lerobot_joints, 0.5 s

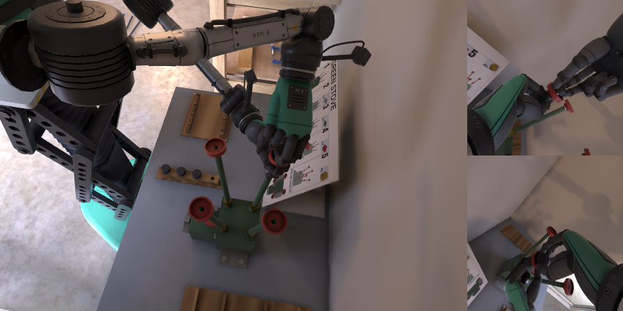R joints 90 2 -107 45 70 -109 120, 565 -143 396, -14 -14 -98, 13 -98 13, 21, tips 17 29 124, 24 64 125, 6 66 125, -10 43 56, -22 42 51. L joints 35 3 -53 53 -13 21 143, 554 -168 345, 1 -99 13, -99 1 14, 0, tips 16 -47 121, 24 -52 126, 5 -42 121, -10 -43 56, -22 -42 51. Torso joints 448. Base. Camera 511 -445 883, -7 49 -87, 99 17 2
{"right_j1.pos": 89.5, "right_j2.pos": 2.0, "right_j3.pos": -107.3, "right_j4.pos": 44.9, "right_j5.pos": 69.5, "right_j6.pos": -109.3, "right_j7.pos": 119.6, "right_grip.pos": 21, "right_thumb_x.pos": 16.9, "right_thumb_y.pos": 29.2, "right_thumb_z.pos": 124.3, "right_index_x.pos": 23.6, "right_index_y.pos": 64.1, "right_index_z.pos": 125.3, "right_middle_x.pos": 6.3, "right_middle_y.pos": 65.6, "right_middle_z.pos": 125.5, "right_ring_x.pos": -10.1, "right_ring_y.pos": 43.3, "right_ring_z.pos": 55.8, "right_little_x.pos": -21.9, "right_little_y.pos": 41.7, "right_little_z.pos": 50.9, "left_j1.pos": 35.1, "left_j2.pos": 2.6, "left_j3.pos": -53.0, "left_j4.pos": 52.9, "left_j5.pos": -13.4, "left_j6.pos": 20.5, "left_j7.pos": 142.6, "left_grip.pos": 0, "left_thumb_x.pos": 16.4, "left_thumb_y.pos": -46.6, "left_thumb_z.pos": 121.2, "left_index_x.pos": 24.3, "left_index_y.pos": -52.1, "left_index_z.pos": 125.7, "left_middle_x.pos": 5.2, "left_middle_y.pos": -42.2, "left_middle_z.pos": 120.7, "left_ring_x.pos": -10.4, "left_ring_y.pos": -42.9, "left_ring_z.pos": 55.6, "left_little_x.pos": -22.0, "left_little_y.pos": -41.9, "left_little_z.pos": 50.8, "t1.pos": 448.4, "forward.pos": 0.0, "left.pos": 0.0, "turn_left.pos": 0.0}

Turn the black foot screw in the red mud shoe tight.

{"right_j1.pos": 91.7, "right_j2.pos": 8.5, "right_j3.pos": -107.1, "right_j4.pos": 58.1, "right_j5.pos": 67.4, "right_j6.pos": -104.9, "right_j7.pos": 113.9, "right_grip.pos": 8, "right_thumb_x.pos": 16.7, "right_thumb_y.pos": 28.2, "right_thumb_z.pos": 124.3, "right_index_x.pos": 23.6, "right_index_y.pos": 65.1, "right_index_z.pos": 125.3, "right_middle_x.pos": 7.1, "right_middle_y.pos": 65.6, "right_middle_z.pos": 125.5, "right_ring_x.pos": -10.2, "right_ring_y.pos": 43.6, "right_ring_z.pos": 55.6, "right_little_x.pos": -21.5, "right_little_y.pos": 41.7, "right_little_z.pos": 50.9, "left_j1.pos": 34.5, "left_j2.pos": 4.0, "left_j3.pos": -52.7, "left_j4.pos": 54.0, "left_j5.pos": -13.3, "left_j6.pos": 20.4, "left_j7.pos": 142.7, "left_grip.pos": 0, "left_thumb_x.pos": 21.6, "left_thumb_y.pos": -78.8, "left_thumb_z.pos": 100.5, "left_index_x.pos": 17.5, "left_index_y.pos": -29.7, "left_index_z.pos": 114.4, "left_middle_x.pos": 4.6, "left_middle_y.pos": -31.6, "left_middle_z.pos": 113.7, "left_ring_x.pos": -10.6, "left_ring_y.pos": -43.2, "left_ring_z.pos": 55.4, "left_little_x.pos": -21.6, "left_little_y.pos": -41.9, "left_little_z.pos": 50.8, "t1.pos": 448.4, "forward.pos": 0.0, "left.pos": 0.0, "turn_left.pos": 0.0}
